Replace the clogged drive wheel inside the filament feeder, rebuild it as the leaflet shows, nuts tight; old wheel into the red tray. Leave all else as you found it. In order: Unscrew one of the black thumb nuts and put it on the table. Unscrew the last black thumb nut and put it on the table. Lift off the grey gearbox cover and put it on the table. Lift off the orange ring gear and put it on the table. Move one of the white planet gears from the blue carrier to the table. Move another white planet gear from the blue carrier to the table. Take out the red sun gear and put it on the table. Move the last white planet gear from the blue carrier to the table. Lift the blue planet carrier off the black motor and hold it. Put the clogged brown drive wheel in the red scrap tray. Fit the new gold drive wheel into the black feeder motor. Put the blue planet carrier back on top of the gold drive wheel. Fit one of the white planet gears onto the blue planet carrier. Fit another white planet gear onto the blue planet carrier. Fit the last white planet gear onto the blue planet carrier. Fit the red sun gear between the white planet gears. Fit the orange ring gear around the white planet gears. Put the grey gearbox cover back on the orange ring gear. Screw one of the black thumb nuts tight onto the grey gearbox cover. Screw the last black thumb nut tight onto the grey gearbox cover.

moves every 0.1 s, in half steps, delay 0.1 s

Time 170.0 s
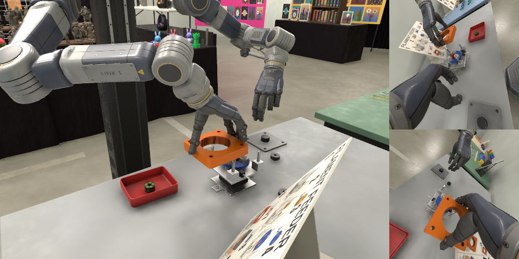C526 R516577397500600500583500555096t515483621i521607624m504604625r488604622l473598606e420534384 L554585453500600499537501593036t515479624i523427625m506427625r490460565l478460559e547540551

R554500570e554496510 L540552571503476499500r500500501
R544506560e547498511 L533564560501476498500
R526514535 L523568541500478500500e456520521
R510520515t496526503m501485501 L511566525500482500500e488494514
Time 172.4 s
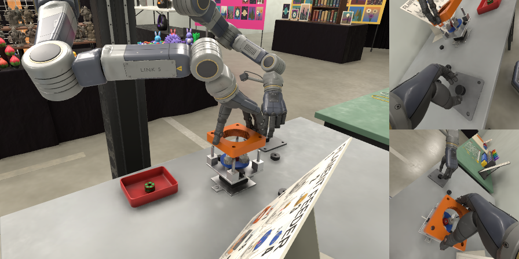C526 R527582410497600498583503556096t515483621i521606624m504604626r488604622l473598606e432533387 L563608468500600499512501599036t515479624i523427625m506427625r490460566l479461560e536540562

R497508501
R496508500
R496514500
R497522501
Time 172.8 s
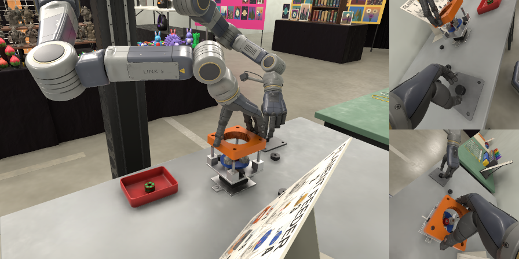C526 R527584410497600498583503556096t515484621i521606624m504604626r488604622l473598606e432535387 L563608468500600499512501599036t515479624i523427625m506427625r490460566l479461560e536540562

R497526501
R497524501498500499500t496523503r501489502
R497524501
R497524501
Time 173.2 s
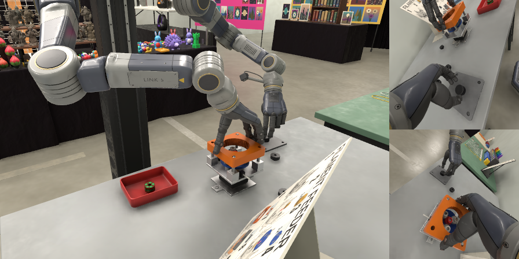C526 R527590410497600498583504556096t515483621i521606624m504604626r488604622l473598606e432538389 L563608468500600499512501599036t515479624i523427625m506427625r490460566l479461560e536540562

R496518502
R497512501t497518503i500482504m500487501r500492502
Rt499506502i500494502m500496501r500497501l500501500
R497500501t500499500i500501500m500501500r500501500
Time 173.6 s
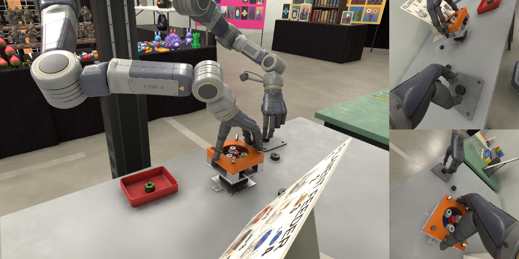C526 R528594410497600498583504556096t516483621i521606624m504604626r488604622l473598606e432539390 L563608468500600499512501599036t515479624i523427625m506427625r490460566l479461560e536540562

Rt500498499i500502499m500502500r500502500l500502499
Rt500498498i500503498m500503498r500504499l500503499
Rt500497498i500504498m500504498r500504498l500503498
Rt500494496i500509494m500511494r500511494l500510494
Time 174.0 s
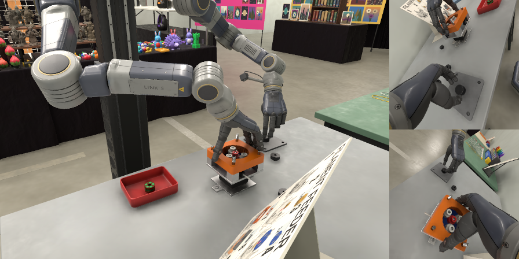C526 R528594410497600498583504556096t516480619i521609622m504607625r488607621l473600605e432539390 L563608468500600499512501599036t515479624i523427625m506427625r490460566l479461560e536540562

Rt500496497i500507495r500510494l499515490
Rt500499499i500504497m500507496 L497500501
L497508501e506496497
L497518501e512494495
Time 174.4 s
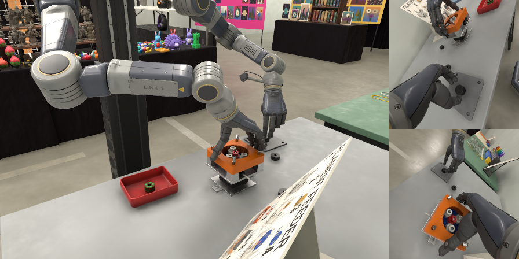C526 R527594410497600498583504556096t516476617i521617617m504617619r488617615l472614595e432539390 L563608468500600499512501599036t515479624i523427625m506427625r490460566l479461560e537539562

R497500501 L497518501e513494494
L497516501t500496500i500503500m500504500e512494495
L497510501t500495500i500504500m500505500e514490496
L497506501i500504500m500505500e514488496
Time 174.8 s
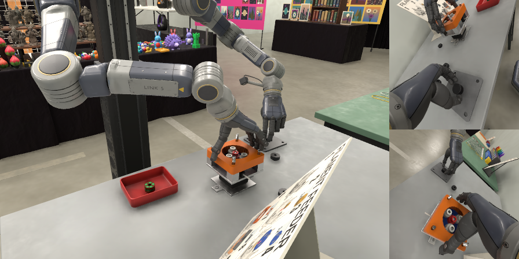C526 R527594410497600498583504556096t516476617i521617618m504618619r488618615l472615595e432540390 L563612468500600499512501599033t515477624i523429625m506429625r490460566l479461560e539538561

Lt500496500i500504500m500505500e509494496
Lt500496500i500504500m500505500
Lt500501500i500504500m500505500
Li500504500m500500499
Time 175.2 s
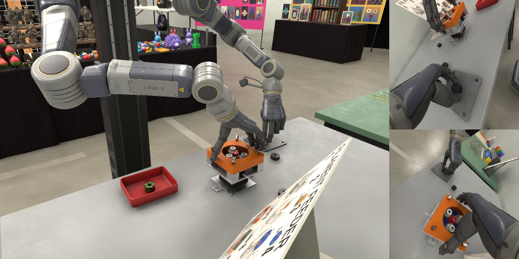C526 R527594410497600498583504556096t516476617i521617618m504618619r488618615l472615595e432540390 L563613468500600499512501599025t515475625i524434625m506435626r490460566l479461560e540537561

Lt501488497i500504499m500505498r500500499l500500499
Lt502475493i499508498m500509496r500500497l500500497
Lt503471490i498510496m500512495l501500497
Lt502478493i498509497m500510496r500500497
R497496501 Li499510497m499511496r500500497l501499497
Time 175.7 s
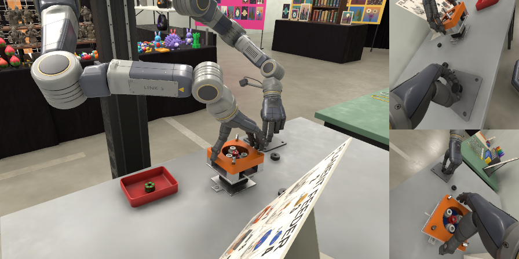C526 R527594410497600498583504556096t516476617i521617618m504618619r488618615l472615595e432540390 L563613468500600499512501599022t516471624i523434625m507435625r490460563l479461557e540537561

R497476501e502484492 L497496501i499511497r500500497
R494456499500502500500e496476486 L497490501r500500497l500500498e515482497
R470444488501512498500e465482480 L497478501r500500497l500500498e525464500
R441442474502524497500e431490477 L495462497
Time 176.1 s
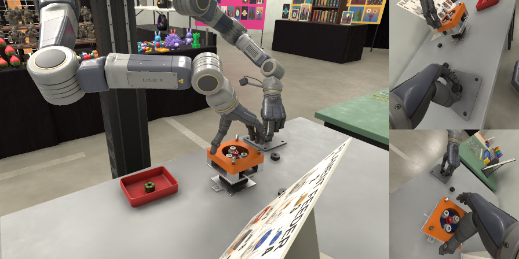C526 R525586409498600498585503552096t516476617i521617618m504618619r488618615l472615595e428536387 L563611468500600499512501599021t516472624i524435625m506435625r490460560l479461554e542533561

R420454463503528495500e405500481 L491434488502498501500
R407470456502530497500e397508492 L483412477t501479493r500499498l500499498
R404480454503530499500e395510502 L473410462t502476492i498512496m500512495
R406484455502530501500e400508510 L464418445t502473490i498514495m500514494
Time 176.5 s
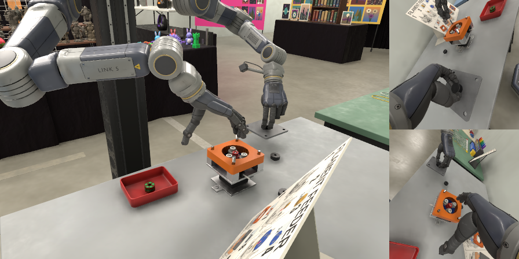C526 R506578400500600500595500532096t516476617i521617618m504618619r488618615l472615595e405537385 L560594463500600500511500599021t515471624i524435625m506435625r490459557l479460552e548523561

R406490455500530500500e404508519 L458430432t503470488i498515495m500515494r499499499l500499499
R404492454500530500500e404506528 L452442422
R404494454501530503500e407504534 L447456415498498499500r500499499e551510427
R404494454501530503500e413504540 L444466413r500498499e547524414
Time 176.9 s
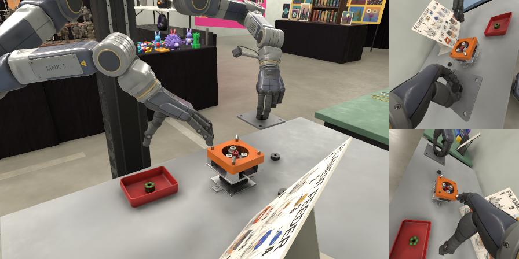C526 R486577389500600500600500509096t516476617i521617618m504618619r488618615l472615595e383539391 L550581446500600500511500599021t515471624i525435625m506435625r490459556l478459551e559519548

R404496454500530500500e418506547 L443474410
R406498455500530500500e425504551 L443480410
R415498459499526502500 L443486410500498500500
R426498465499522502500 L445492411
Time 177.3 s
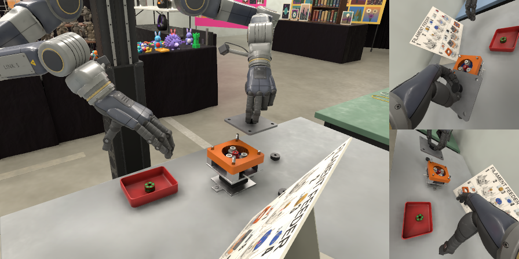C526 R465576379501600500599499486096t516476617i521617618m504618619r488618615l472615595e366540402 L538577425500600500510500600021t515471624i525435625m506435625r490457556l478458551e568523525

R443498475502518501500 L449498416
R462500483502512501500 L456504429
R481500494499506502500 L471514454e497510441
L483520477e495510469
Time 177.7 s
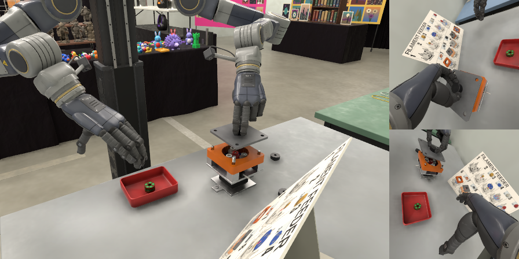C526 R456576375500600500597500476096t516476617i521617618m504618619r488618615l472615595e361541409 L528578410500600501510499600021t515471624i525435625m506435625r490457556l478458551e569526505

L494514494e497508489
R501498503 L499506502
L501500503
hold
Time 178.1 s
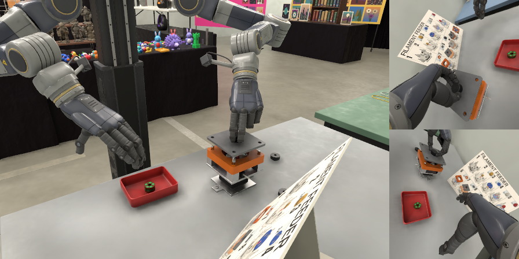C526 R456576375500600500597500476096t516476617i521617618m504618619r488618615l472615595e361541408 L527580408500600500510500600021t515471624i525435625m506435625r490457556l478458551e568527504

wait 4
R501498503
R502498504
hold
hold
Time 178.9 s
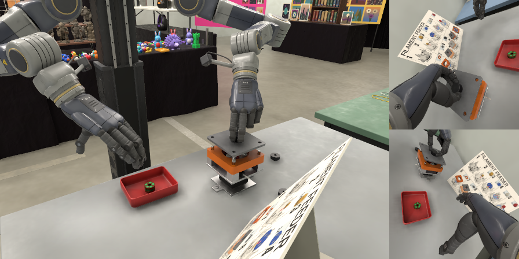C526 R457576375500600500597500476096t516476617i521617618m504618619r488618615l472615595e361541408 L527580408500600500510500600021t515471624i525435625m506435625r490457556l478458551e568527504

hold
L500504504497500498500
L501508505495500497500
L500506504
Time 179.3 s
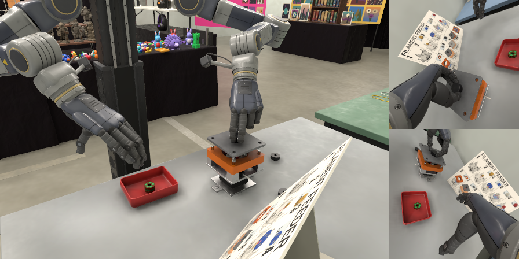C526 R457576375500600500597500476096t516476617i521617618m504618619r488618615l472615595e361541408 L528581409501600498509502600021t515471624i525435625m506435625r490457556l478458551e568529505

L499504502
L499506502
L499510502t503471489i497516495
L499518502
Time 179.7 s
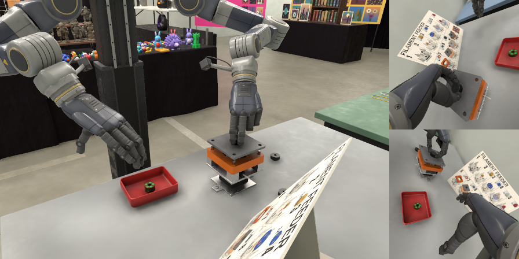C526 R457576375500600500597500476096t516476617i521617618m504618619r488618615l472615595e361541408 L528583409501600498510502600021t515471624i525435625m506435625r490457556l478458551e567530505

L499524502
L501518503
L501512503t502477492i498512496m500512495
Lt501492498i499504499m500504499
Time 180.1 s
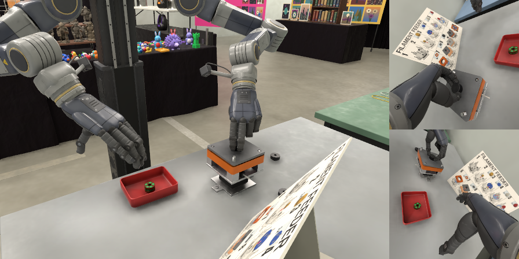C526 R457576375500600500597500476096t516476617i521617618m504618619r488618615l472615595e361541408 L528588409501600498510502600021t515471624i524435625m506435625r490457556l478458551e566532506

L499502502t500501500i500499500m500499500
Lt500502500i500498500m500498500
Lt500503500i500497500m500497500
Lt500503500i500496500m500496500
Lt500506500i500494500m500494500r500502504l500501504
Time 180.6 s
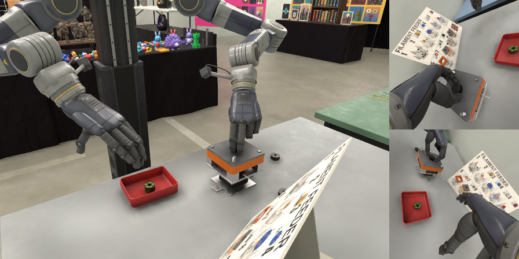C526 R457576375500600500597500476096t516476617i521617618m504618619r488618615l472615595e361541408 L528588409501600498510502600029t515475624i524431625m507432626r490457556l478458551e566533506

Lt500504500i500496500r500501504l500501503
Li499498500r500502507l501502505
L498496503l500500503
L498482503r500500503l500500503
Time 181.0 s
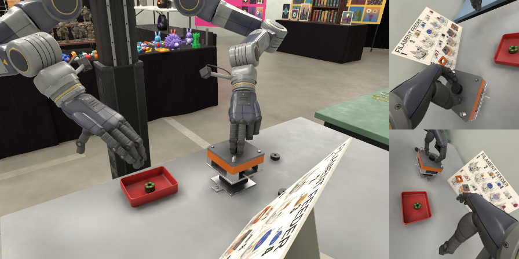C526 R457576375500600500597500476096t516476617i521617618m504618619r488618615l472615595e361541408 L528588409501600498510502600037t515479624i524427625m507427626r490459563l478460556e566533506

L504470500r500500502l500500503
L528472488502502501500r500500502l500500502e512466491
L554480473502504501500
L572496463502506501500r500500502l501500501
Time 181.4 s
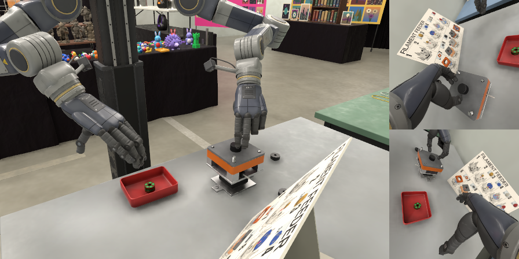C526 R457576375500600500597500476096t516476617i521617618m504618619r488618615l472615595e361541408 L534583406501600499511501599037t515479624i523427625m507427626r490459565l478460558e568527504

L580512460501506503500
L579528462499506502500
L570542466500506500500l500501501
L559560474
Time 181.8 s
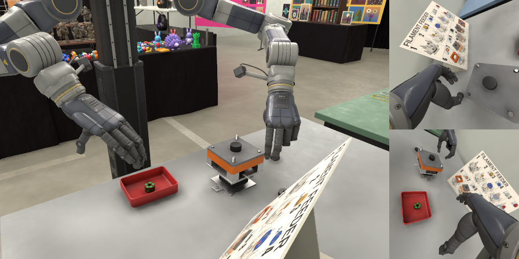C526 R457576375500600500597500476096t516476617i521617618m504618619r488618615l472615595e361541408 L551589397500600500516500599037t515479624i523427625m507427626r490459566l479460559e567528499

L547570478498504499500e483534474
L529572486498506499500e482534476
L515564495e480534482
L505548499498502499500e484526488
